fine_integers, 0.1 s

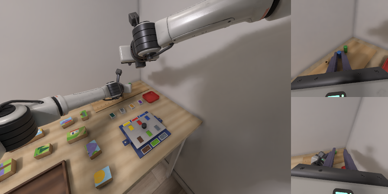R 653 -69 1092, 86 4 -50, 5 -100 0, 34. L 781 -7 879, 85 -19 -50, -21 -98 0, 16. Base. Head -12 38. Camera 154 -18 1272, 77 -16 -62, -21 -98 0
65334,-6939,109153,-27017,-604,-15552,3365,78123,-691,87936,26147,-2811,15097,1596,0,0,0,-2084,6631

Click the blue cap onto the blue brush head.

65337,-6946,109154,-27016,-602,-15552,3365,78119,-688,88285,26133,-2815,15113,0,0,0,1,-2080,6631
